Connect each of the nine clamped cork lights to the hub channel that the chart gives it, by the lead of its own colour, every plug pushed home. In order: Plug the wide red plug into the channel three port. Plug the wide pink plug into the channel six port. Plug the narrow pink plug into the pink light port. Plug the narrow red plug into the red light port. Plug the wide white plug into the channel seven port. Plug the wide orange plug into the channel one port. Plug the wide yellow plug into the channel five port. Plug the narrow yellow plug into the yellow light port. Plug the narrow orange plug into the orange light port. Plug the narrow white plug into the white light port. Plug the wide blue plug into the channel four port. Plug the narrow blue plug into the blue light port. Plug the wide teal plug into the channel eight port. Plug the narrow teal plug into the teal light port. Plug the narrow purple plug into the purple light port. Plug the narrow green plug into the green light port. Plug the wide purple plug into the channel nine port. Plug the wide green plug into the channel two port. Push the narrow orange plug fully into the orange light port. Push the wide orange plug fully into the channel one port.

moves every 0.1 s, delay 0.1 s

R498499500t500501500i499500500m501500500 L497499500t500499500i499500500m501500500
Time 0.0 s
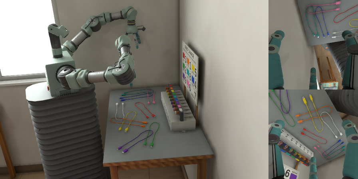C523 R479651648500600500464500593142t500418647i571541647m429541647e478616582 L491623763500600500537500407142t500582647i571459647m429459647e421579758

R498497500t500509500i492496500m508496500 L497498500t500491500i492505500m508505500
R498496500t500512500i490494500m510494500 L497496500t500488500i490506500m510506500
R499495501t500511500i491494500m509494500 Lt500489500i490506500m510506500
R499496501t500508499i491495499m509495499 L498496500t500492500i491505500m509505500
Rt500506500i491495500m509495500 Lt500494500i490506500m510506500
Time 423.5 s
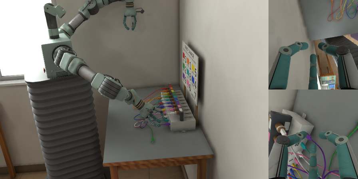C523 R525705608566575489427567514033t500475647i521512647m479512647e462624560 L490592763500600500537500407030t500523647i520489647m480489647e421548758

R492489469503547511500
R491492470502550507500t500501499i499499499m502499499
R491496474501551503500t500502500i499499500m501500500
R491499477500552501500
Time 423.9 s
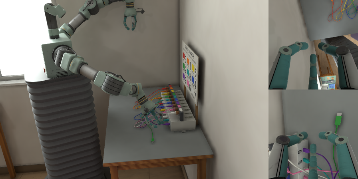C523 R522703598545581463438558552031t500476646i520512646m480512647e466623564 L490592763500600500537500407030t500523647i520489647m480489647e421548758

R492503484497551498500
R492506491493550497500
R493510499489546496500
R494512505486542496500
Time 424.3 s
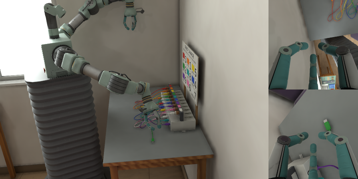C523 R519705593520578441474562574030t500477647i520512647m480512647e472626576 L490592763500600500537500407030t500523647i520489647m480489647e421548758

R495514510485534497500
R495514512486527498500
R495513513489517499500
R495510512492510499500
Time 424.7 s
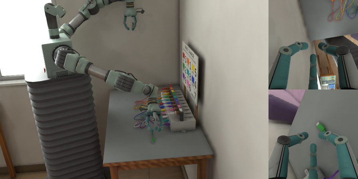C523 R517710596500568426500574568030t500477647i520512647m480512647e478632593 L490592763500600500537500407030t500523647i520489647m480489647e421548758

R496506508
hold
R498500502499500500500
hold
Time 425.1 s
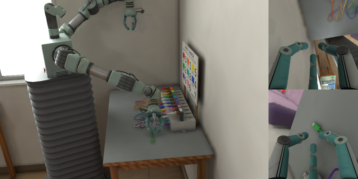C523 R517712598497565424503576565030t500477647i520512647m480512647e479635598 L490592763500600500537500407030t500523647i520489647m480489647e420548758

hold
hold
R493500495
R487503489499501500500
R485506483
